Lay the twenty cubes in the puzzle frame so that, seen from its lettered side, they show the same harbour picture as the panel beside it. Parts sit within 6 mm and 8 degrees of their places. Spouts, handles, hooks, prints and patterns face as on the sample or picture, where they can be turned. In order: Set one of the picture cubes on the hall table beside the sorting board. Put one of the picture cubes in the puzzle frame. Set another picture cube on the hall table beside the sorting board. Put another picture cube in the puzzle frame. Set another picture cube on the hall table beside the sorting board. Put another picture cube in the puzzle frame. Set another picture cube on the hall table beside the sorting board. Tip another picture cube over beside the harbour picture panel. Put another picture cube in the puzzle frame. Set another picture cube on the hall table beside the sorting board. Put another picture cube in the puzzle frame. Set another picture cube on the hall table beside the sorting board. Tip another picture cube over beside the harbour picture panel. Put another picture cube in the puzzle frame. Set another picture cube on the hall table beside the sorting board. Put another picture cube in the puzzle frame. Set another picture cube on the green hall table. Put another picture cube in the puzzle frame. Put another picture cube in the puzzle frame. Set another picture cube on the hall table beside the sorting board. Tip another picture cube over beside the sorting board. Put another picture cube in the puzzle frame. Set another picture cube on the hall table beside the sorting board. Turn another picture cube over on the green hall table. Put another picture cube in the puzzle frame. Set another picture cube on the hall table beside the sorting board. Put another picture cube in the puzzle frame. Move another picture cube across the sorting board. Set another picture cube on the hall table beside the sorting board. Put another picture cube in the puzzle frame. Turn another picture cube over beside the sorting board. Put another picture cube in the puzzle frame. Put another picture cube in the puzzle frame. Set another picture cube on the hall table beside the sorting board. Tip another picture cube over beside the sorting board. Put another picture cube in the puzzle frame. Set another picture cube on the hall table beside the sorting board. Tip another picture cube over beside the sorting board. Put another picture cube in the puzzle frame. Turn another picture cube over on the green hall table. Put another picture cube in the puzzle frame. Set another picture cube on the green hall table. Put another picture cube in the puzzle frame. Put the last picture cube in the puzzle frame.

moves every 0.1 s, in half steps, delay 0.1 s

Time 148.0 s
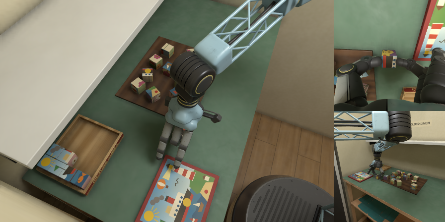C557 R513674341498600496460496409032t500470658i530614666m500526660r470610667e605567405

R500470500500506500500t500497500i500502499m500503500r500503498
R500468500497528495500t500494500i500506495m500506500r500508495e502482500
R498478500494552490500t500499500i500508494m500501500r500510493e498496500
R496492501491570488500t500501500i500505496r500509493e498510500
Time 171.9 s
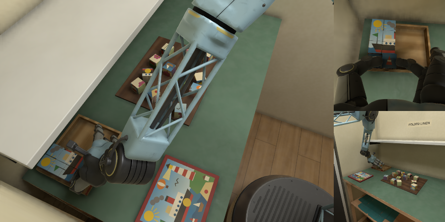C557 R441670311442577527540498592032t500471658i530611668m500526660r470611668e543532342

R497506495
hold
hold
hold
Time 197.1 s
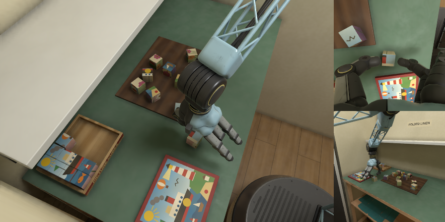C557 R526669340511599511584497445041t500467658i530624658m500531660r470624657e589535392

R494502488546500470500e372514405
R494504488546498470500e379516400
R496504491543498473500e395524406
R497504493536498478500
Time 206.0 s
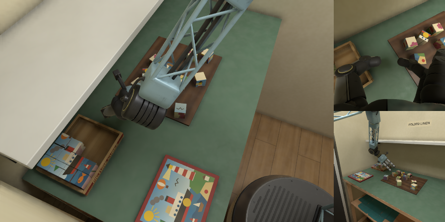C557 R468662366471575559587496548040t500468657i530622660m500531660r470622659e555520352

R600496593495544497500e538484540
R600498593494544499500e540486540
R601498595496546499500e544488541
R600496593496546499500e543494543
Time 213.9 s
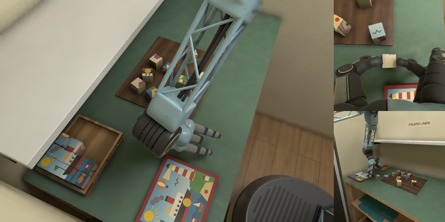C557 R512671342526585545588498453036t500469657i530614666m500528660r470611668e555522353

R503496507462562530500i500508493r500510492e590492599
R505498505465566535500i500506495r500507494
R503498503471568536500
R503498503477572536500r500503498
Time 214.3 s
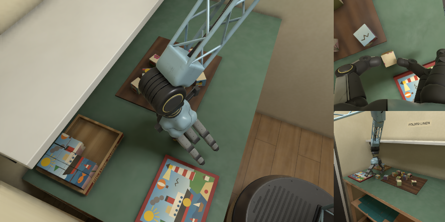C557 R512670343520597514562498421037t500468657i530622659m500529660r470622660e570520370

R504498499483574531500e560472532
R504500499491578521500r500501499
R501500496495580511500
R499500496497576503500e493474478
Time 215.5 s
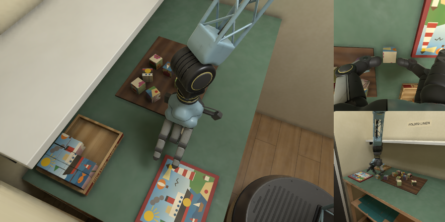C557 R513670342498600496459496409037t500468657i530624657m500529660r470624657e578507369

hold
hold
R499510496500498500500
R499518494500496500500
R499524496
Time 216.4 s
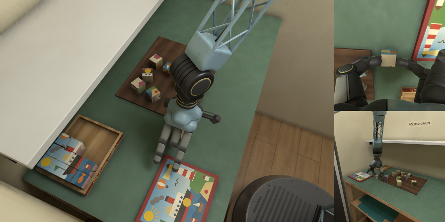C557 R512675341498600496461496408035t500469657i530624657m500528660r470624657e575511369

R500502500i500497502m500499499r500495504
Ri500495504r500494505
R500500500i500495504m500498499r500493506
R500498500i500492506r500494505
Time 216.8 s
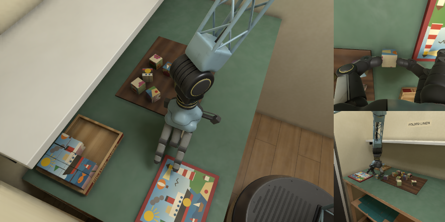C557 R512675341498600496461496408034t500470657i530622659m500527660r470622658e575511369

R500496500t500501500i500492506m500497500r500494505
R500494500t500502500i500493505r500493505
R500492500i500495503
R500482500e515494508
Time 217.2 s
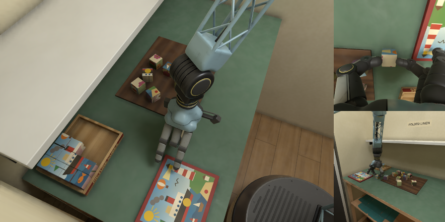C557 R512674341498600496461496408032t500470658i530613666m500526660r470614665e576510369

R500466500t500502499m500498499e523484507
R502436500
R505414497499504498500m500497499
R518424492493526488500
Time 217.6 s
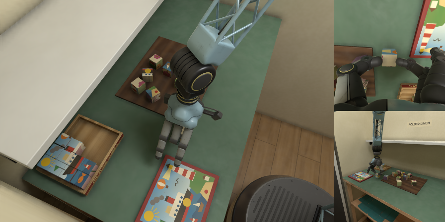C557 R512668341498600496461496408032t500471658i530610667m500526660r470611667e580506369

R534454485485550476500
R543484481478564470500
R548500480474568471500
R552506481469568474500e540538559
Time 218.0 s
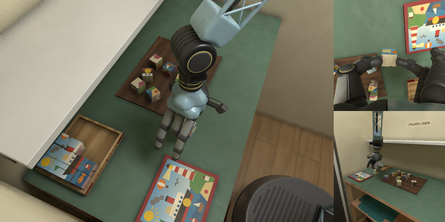C557 R518657338508599488437495423032t500471658i530610667m500526660r470611667e586501371

R553508484466568478500e554544568
R553510484465570482500e570542572
R552516481464566486500e577548573
R540542485471552491500e562564570
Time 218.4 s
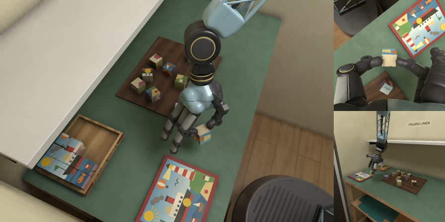C557 R528658334511592463408495461032t500471658i530610667m500526660r470611667e596508382

R528570492479536495500e533578559
R514576493488520497500
R505558497
R500534498
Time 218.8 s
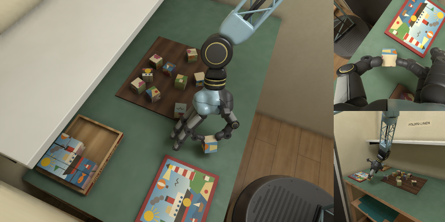C557 R534668331502585447401496489032t500471658i530610667m500526660r470611667e603521393

R501518504
R500508518
R498508534
R497514538
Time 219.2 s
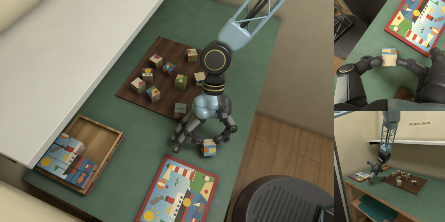C557 R534673332502585447401496490032t500471657i530610667m500526660r470611667e602525394

R496516536
R496518528
R497518522
R499512512
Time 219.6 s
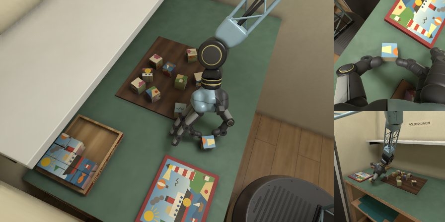C557 R534676339502585447401496490032t500471657i530610667m500526660r470611667e604528396

R501506504
hold
R500500500
hold
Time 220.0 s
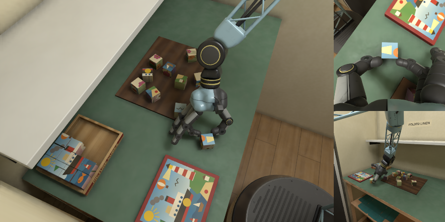C557 R533678341502585447401496490032t500471657i530610667m500526660r470611667e604530397

Rt500501500m500498500
Rt500501500m500499500
Rt500499500m500501500
hold
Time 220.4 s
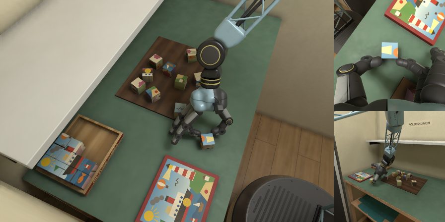C557 R533678341502585447401496490032t500471658i530610667m500526660r470611667e603530397

R500490500t500498500m500502500
R500474500t500496500i500506496m500504500r500506496
R500460498504488501500i500509494m500504500r500509493
R499454496510468502500i500510493r500511492
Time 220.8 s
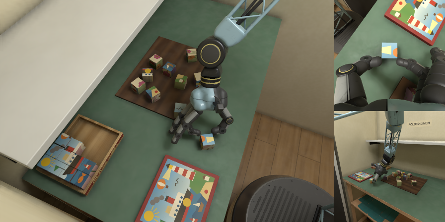C557 R533676341502585447401496490035t500469658i530611667m500528660r470612667e604528397

R496464493516444504500i500509493r500508493
R494482492519428506500r500505496e439468455
R497496493519420508500i500504497r500502498e436480456
R499498494517418508500i500502498
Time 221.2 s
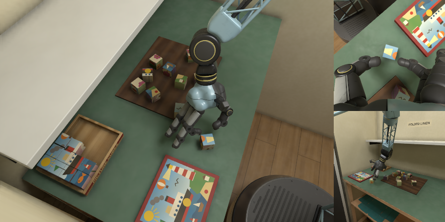C557 R533669340515589458410495457040t500467657i530622659m500531660r470621660e597520390

R499498494513416507500i500501499r500505496
R498500491509414506500e452500468
R497502493505414503500i500504496r500503497
R499500494502414500500i500505496r500501499
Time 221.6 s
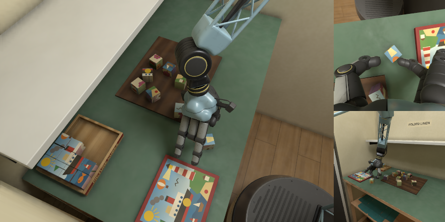C557 R533669340528594478448496414041t500467657i530621660m500531660r470624658e587518382

R498500491502414499500
R500500490502416499500i500503497e462502471
R502500492503416497500e464500471
R502500492503416495500e464498469
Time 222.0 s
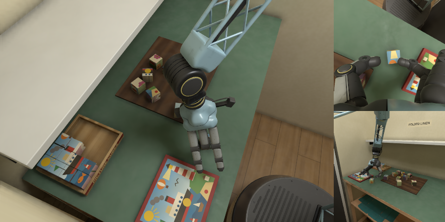C557 R533669339535594499506496400041t500467657i530625657m500531660r470625657e579519377

R502500492506416493500e458494459
R500502490508416492500e457492455
R502500492511416490500e454490448
R502500490515418487500e449490439
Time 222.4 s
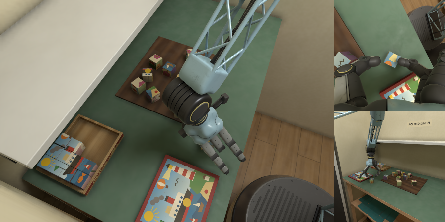C557 R534669338533592521561497421041t500467657i530625656m500531660r470625657e571518370

R504500491524420485500e438492424
R505502489534422485500e425500407
R505504489542426489500e419510397
R507504489543432492500e422520396
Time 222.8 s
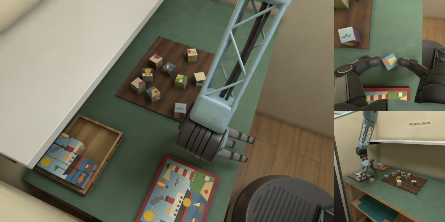C557 R534669337521584550594497465041t500467657i530625656m500531660r470625657e560516356

R506502491538442496500e435524409
R505500495531456501500e450524431
R503500497520474503500
R502502499
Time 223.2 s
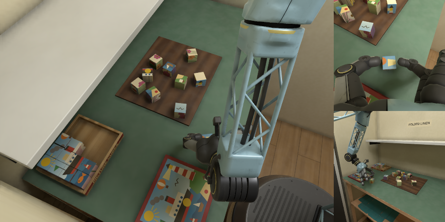C557 R534669336497567574600497506041t500467657i530625656m500531660r470625657e547520339

R502502500502498500500
hold
hold
hold
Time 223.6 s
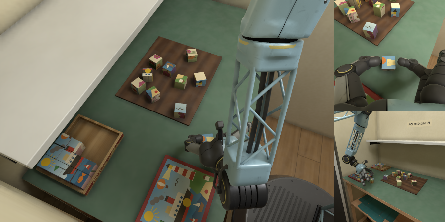C557 R534669336493565576599498511041t500467657i530625656m500531660r470625657e545521336

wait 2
R500508500500496500500
R502518499502492500500
R502522499502492500500
R502520500t500502501m500498500
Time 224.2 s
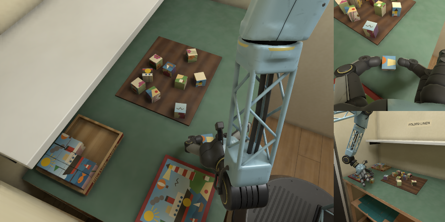C557 R534671336491564576599498513041t500467657i530625656m500531660r470625657e544523336

R500514500t500506501m500495500
R500510500t500506500
Rm500495500
Rt500499499i500499501m500499499r500499501
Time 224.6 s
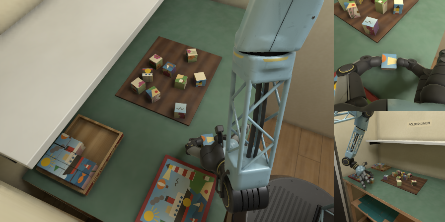C557 R534674336490564576599498515036t500469658i530625656m500528660r470625657e543526335

R502500500t500500499i500495505m500497498r500496504
R502498500i500493506r500494505
Rt500502499i500493506m500497499r500494505
R500496500i500495504
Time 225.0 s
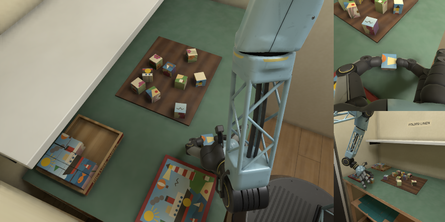C557 R535674336490564576599498515033t500470658i530620661m500527659r470620661e543526335

R500494500i500495504r500499500
R500492500i500495503
R500480500i500496503m500498500
R498466501i500497502r500504497e518466504
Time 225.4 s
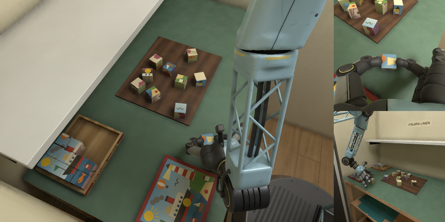C557 R535673336490564576599498515032t500470657i530614665m500526659r470612667e543525335

R485442503500496500500t500502500i500497502e530444505
R466430504500490500500e535430500
R427444504500480500500m500497499e526444494
R394474506502472500500e512472494
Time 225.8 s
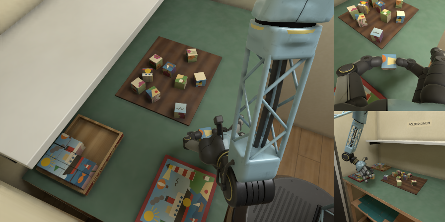C557 R530661336486564575598498520032t500471658i530611667m500526660r470614666e548515335

R375496510502468500500e501496494
R370498511502466500500e499502498
R371498509501466502500e498504501
R371500509500466502500e497506503
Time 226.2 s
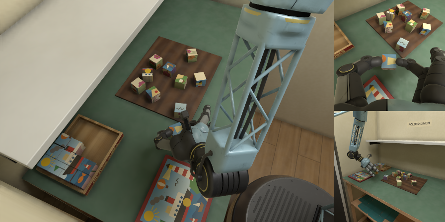C557 R505660338471564571592497540032t500471658i530611668m500526660r470614666e549512334

R373502509500464502500e497510505
R373500509501464502500e496512507
R373500509501464502500e496516509
R371500509500464502500e495518511
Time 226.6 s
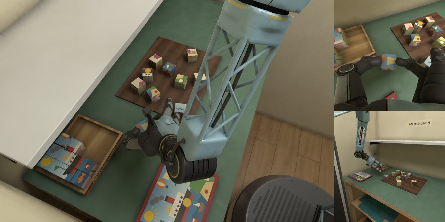C557 R479660339455563563580497560032t500471658i530611668m500526660r470614666e549513335

R370498511500464502500e495520513
R372500511500464502500e493526513
R372502511500466502500e492532515
R372500511500466502500e491536514
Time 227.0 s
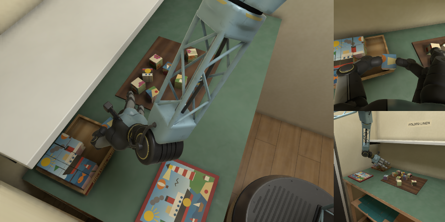C557 R452660341441563551564497577032t500471658i530611668m500526660r470614666e547517336

R378498511500466502500e491534514
R389500511500468502500e489538514
R412502508500474502500e491536514
R439502506500482502500
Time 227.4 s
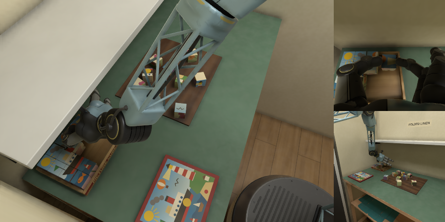C557 R428660343431562538546497589032t500471658i530611668m500526660r470614666e545524338

R469500503
R489500502500496502500
hold
hold
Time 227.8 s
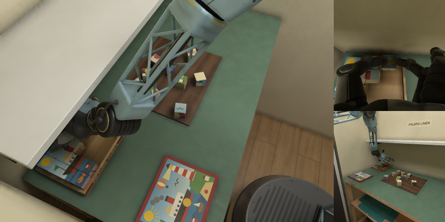C557 R422660343429562533541497591032t500471658i530611668m500526660r470614666e544528338

hold
hold
hold
R500504498500502500500
R501508494500504500500
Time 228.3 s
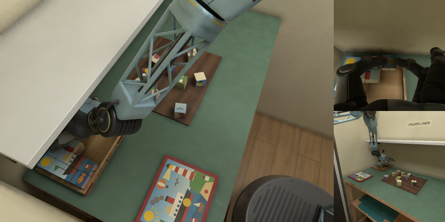C557 R422660343429562533540498591032t500471658i530611668m500526660r470614666e544528339

R501516494
R500524498
R500534500
R496538499
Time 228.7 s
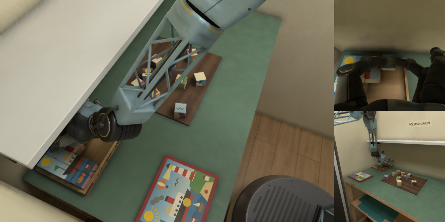C557 R423664342429562534542498591032t500471658i530611668m500526660r470614666e542530338

R495538497
R494532499
R495520497e493524503
R493508494
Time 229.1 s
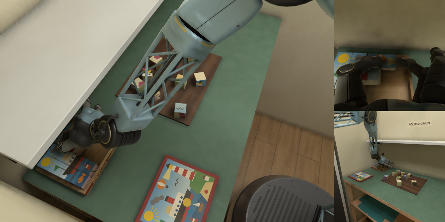C557 R422670342429562534542498591032t500471658i530611668m500526660r470614666e540537337

hold
hold
hold
hold
hold
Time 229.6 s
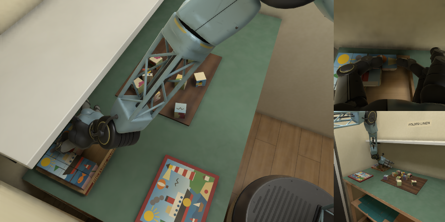C557 R421671341429562534542498591032t500472657i530611668m500527660r470614666e540538338

R500494498
R502482499
R504464501
R507454504
R509454506
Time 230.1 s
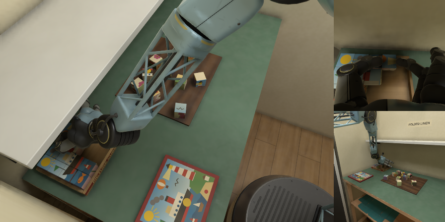C557 R421668341429562534542498591032t500471658i530611668m500526660r470614666e541535337

R507464504e514468503
R503478503e509484506
R502490500
hold
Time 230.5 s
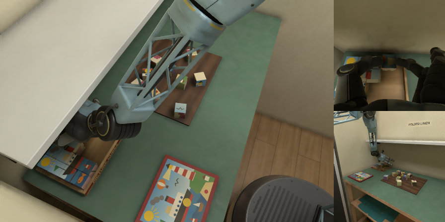C557 R423660342429562534542497591031t500471658i530611668m500526660r470614666e543528338

hold
hold
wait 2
R501500502
R505500503500498500500
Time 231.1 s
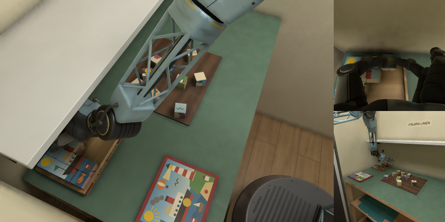C557 R423660342429562534542498591031t500471658i530611668m500526660r470614666e543528338

R505510503
R502520500
R498534500
R495540497
